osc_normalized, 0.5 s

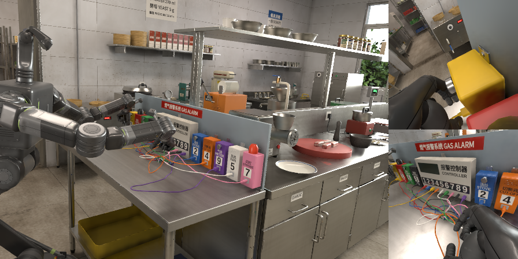R 577 18 133, -48 47 -74, 71 71 -1, 14, tips 17 27 106, 17 67 108, 6 43 74, -10 40 66, -22 39 59. L 395 759 83, 16 14 -98, 54 -84 -3, 27, tips 14 -27 124, 24 -68 126, 6 -69 125, -10 -41 61, -22 -40 56. Base. Camera 529 -1349 526, 16 96 -21, 99 -15 6

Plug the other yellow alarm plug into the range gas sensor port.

[-0.003, 0.000, 0.002, 0.000, 0.000, 0.000, 0.72, 0.000, 0.000, 0.000, 0.000, 0.000, 0.000, 0.000, 0.000, 0.000, 0.000, 0.000, 0.000, 0.000, 0.000, 0.000, -0.386, -0.206, 0.325, 0.000, 0.000, 0.000, 0.50, 0.006, 0.000, 0.001, 0.000, 0.007, 0.003, 0.001, 0.008, 0.000, 0.001, -0.001, 0.016, -0.002, 0.000, 0.007, 0.000, 0.000, 0.000]
